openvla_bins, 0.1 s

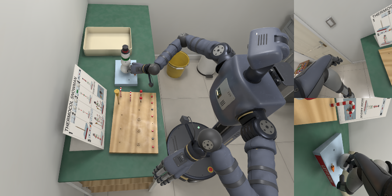R -85 -201 1340, -14 -23 96, -99 6 -13, 14, tips 17 27 106, 17 68 108, 6 43 74, -10 40 66, -21 39 60. L 83 263 721, -7 54 84, 87 -37 31, 96, tips 15 12 123, 21 -106 124, 4 -106 125, -13 -107 122, -28 -104 102. Base. Camera 1090, 7 -54 -84

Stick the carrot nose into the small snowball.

127 130 131 128 128 128 38 128 128 128 128 128 128 128 128 128 128 128 128 128 128 128 128 128 128 128 128 128 255 128 128 128 128 128 128 128 128 128 128 128 128 128 128 128 128 128 128
